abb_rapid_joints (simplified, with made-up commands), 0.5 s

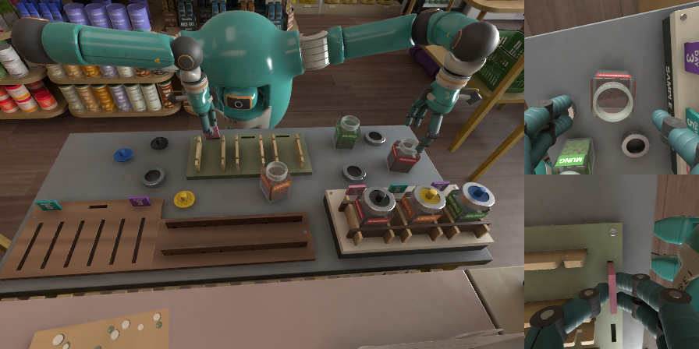R joints 131 72 -79 138 121 -77 -88, 294 -104 57, -6 11 -99, -100 1 7, 0, tips 0 -8 145, 12 9 146, -12 9 146. L joints 128 104 -86 99 -70 104 9, 426 438 128, 1 -1 -100, 97 -26 1, 82, tips 0 50 145, 12 -49 147, -12 -49 147. Torso joints 417. Base. Camera 916 -33 595, -63 9 -77, 10 99 4
T_ROB_R: MoveAbsJ [130.7,72.4,-79.1,137.7,120.7,-76.6,-87.9], v10, fine, tool0;
T_ROB_R: g_MoveTo 0.0;
T_ROB_R: Set_thumb [0.0,-8.0,144.6];
T_ROB_R: Set_index [11.5,9.2,145.9];
T_ROB_R: Set_middle [-11.5,9.0,146.2];
T_ROB_L: MoveAbsJ [127.8,104.5,-85.6,99.4,-69.7,104.0,9.2], v10, fine, tool0;
T_ROB_L: g_MoveTo 82.3;
T_ROB_L: Set_thumb [0.0,50.5,145.5];
T_ROB_L: Set_index [11.5,-48.9,147.0];
T_ROB_L: Set_middle [-11.5,-48.9,147.0];
Set_torso [417.4];
Set_base [0.0,0.0,0.0];

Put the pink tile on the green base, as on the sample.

T_ROB_R: MoveAbsJ [131.3,68.9,-80.4,136.7,119.8,-78.8,-85.6], v30, fine, tool0;
T_ROB_R: Set_thumb [0.0,20.7,125.2];
T_ROB_R: Set_index [11.5,-13.4,134.0];
T_ROB_R: Set_middle [-11.5,-15.3,133.2];
T_ROB_L: g_MoveTo 82.7;
T_ROB_L: Set_index [11.5,-49.3,147.0];
T_ROB_L: Set_middle [-11.5,-49.3,147.0];
Set_base [-0.2,-0.2,0.0];
